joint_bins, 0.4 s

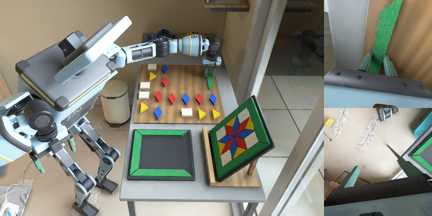R joints 149 72 -77 129 -57 112 -103, 332 -317 251, 0 0 -100, 20 98 0, 110. L joints 107 68 -66 41 79 -92 91, 477 727 31, 0 0 -100, -87 -50 0, 34. Torso joints 329. Base. Camera 927 -615 988, -38 64 -67, 86 51 0

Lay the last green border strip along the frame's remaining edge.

128 128 128 128 128 128 128 255 134 131 130 137 124 119 131 65 128 128 128 128
